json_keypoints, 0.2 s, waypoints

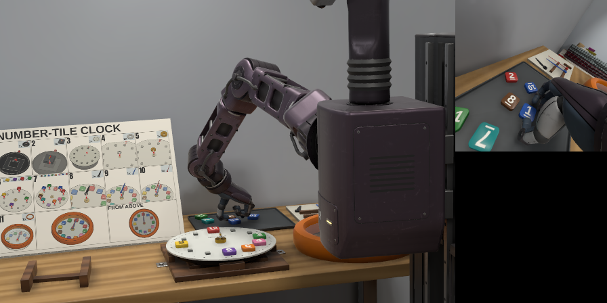R 184 -683 793, 6 -25 -97, -97 -26 0, 18, tips 14 18 91, 14 61 92, 5 37 63, -9 34 55, -18 33 50. Base. Camera 391 1105 1276, -11 -98 -17, -99 12 -4
{"arm": {"points": [176.0, -652.6, 908.4, 201.9, -677.7, 792.4, 165.4, -687.5, 792.6], "thumb": [13.6, 18.3, 90.6], "index": [13.9, 60.8, 91.6], "middle": [5.5, 36.7, 62.7], "ring": [-8.7, 34.0, 55.1], "little": [-17.8, 33.2, 49.6]}, "base": [0.0, 0.0, 0.000]}

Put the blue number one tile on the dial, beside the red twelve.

{"arm": {"points": [175.9, -654.5, 897.3, 202.2, -679.9, 781.4, 165.3, -689.8, 781.5], "thumb": [14.2, 18.0, 91.2], "middle": [5.5, 36.7, 62.8], "ring": [-8.8, 34.1, 55.2], "little": [-17.6, 33.4, 49.2]}, "base": [0.0, -0.1, 0.000]}
